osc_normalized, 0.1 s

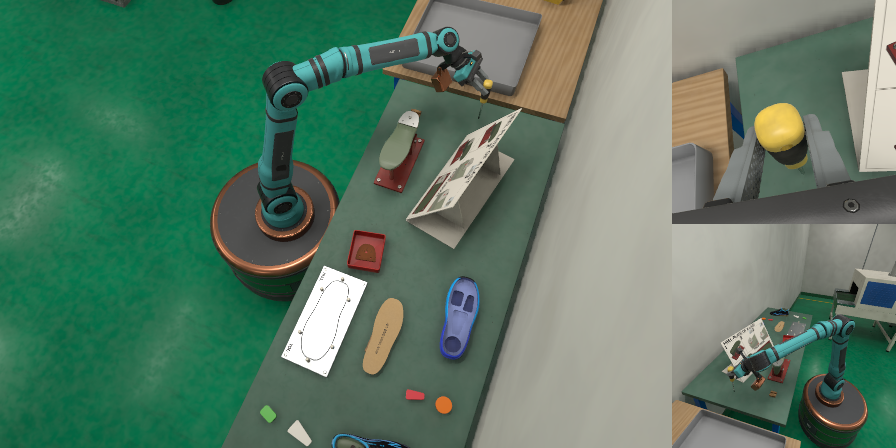R 762 418 184, 77 -13 -63, -17 -99 0, 33. Base. Camera 750 -811 1588, -21 38 -90, 95 31 -9

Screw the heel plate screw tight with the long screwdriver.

[-0.012, 0.012, -0.005, 0.001, -0.022, 0.070, 0.49, 0.000, 0.000, 0.000]
